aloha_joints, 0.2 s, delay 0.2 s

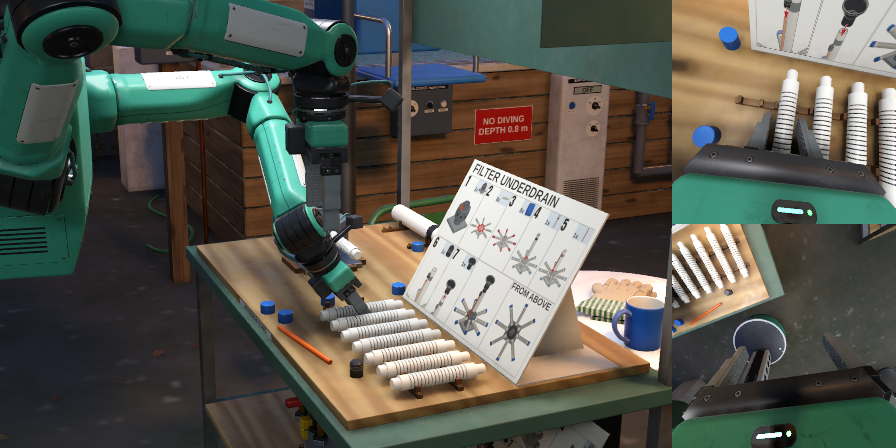R joints -17 128 24 119 -56 76 -142, 460 -351 354, 0 0 -100, 0 -100 0, 110. L joints 91 20 -122 104 -135 69 113, 612 77 36, 56 11 -82, 17 -98 -1, 37. Torso joints 697. Base. Camera 230 -1577 698, 19 94 -28, 98 -20 -1
[1.581, 0.347, -2.127, 1.819, -2.363, 1.205, 1.973, 0.34, -0.294, 2.231, 0.424, 2.071, -0.984, 1.326, -2.475, 1.00, 0.697, 0.000, 0.000, 0.000]

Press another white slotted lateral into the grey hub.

[1.580, 0.344, -2.130, 1.818, -2.371, 1.210, 1.978, 0.00, -0.294, 2.231, 0.424, 2.071, -0.984, 1.326, -2.475, 1.00, 0.697, 0.000, 0.000, 0.000]
